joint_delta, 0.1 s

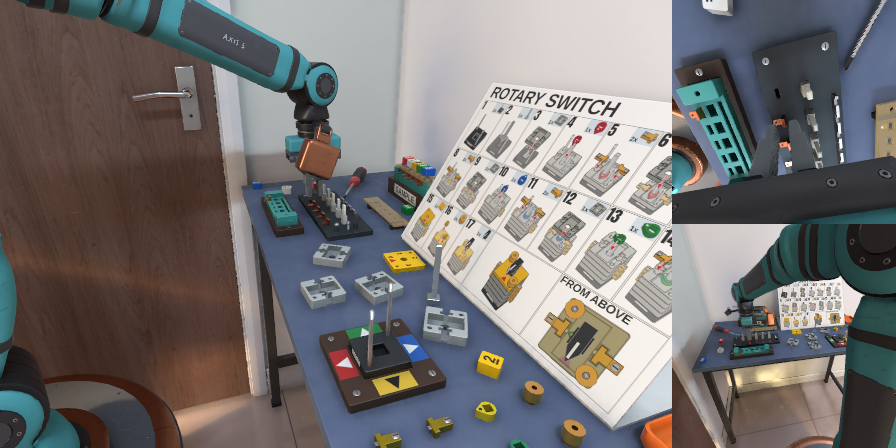R joints -30 5 108 0 67 113, 598 316 830, 0 0 -100, 99 12 0, 14. Camera 487 -517 1119, 17 90 -40, 98 -19 0

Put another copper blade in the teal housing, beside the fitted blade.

R499505512500483501500
